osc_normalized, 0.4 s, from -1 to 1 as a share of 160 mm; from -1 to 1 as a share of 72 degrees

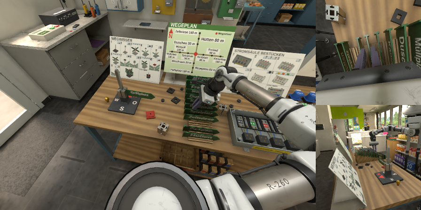R 673 -208 950, 6 32 -94, 99 -17 1, 15. Base. Camera 247 -1 1463, 65 -1 -76, -2 -100 0

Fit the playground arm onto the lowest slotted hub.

[-0.003, -0.006, -0.030, 0.003, 0.000, 0.002, 0.72, 0.000, 0.000, 0.000]
